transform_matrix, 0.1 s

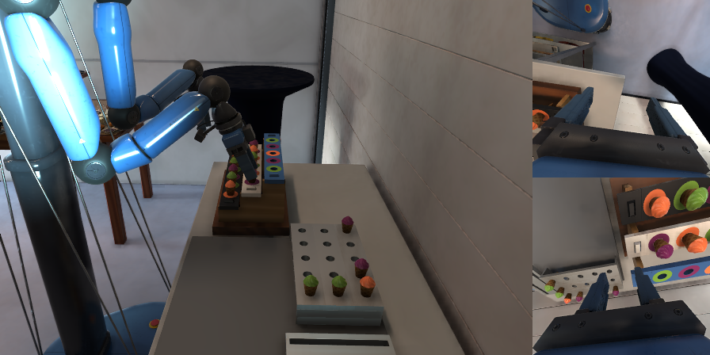R 486 -84 212, 39 1 -92, -1 100 1, 47. L 283 438 149, 15 1 -99, 0 100 1, 94. Base. Camera 531 -1005 638, 0 90 -44, 100 1 1
right matrix: -0.920 -0.010 0.391 0.486 -0.005 1.000 0.013 -0.084 -0.391 0.010 -0.920 0.212; gripper: 0.047
left matrix: -0.989 0.001 0.146 0.283 0.002 1.000 0.009 0.438 -0.146 0.010 -0.989 0.149; gripper: 0.094
base: 0.000 0.000 0.000

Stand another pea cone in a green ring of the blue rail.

right matrix: -0.920 -0.010 0.392 0.486 -0.007 1.000 0.009 -0.080 -0.392 0.005 -0.920 0.213
left matrix: -0.989 0.001 0.146 0.283 0.001 1.000 0.005 0.442 -0.146 0.005 -0.989 0.148
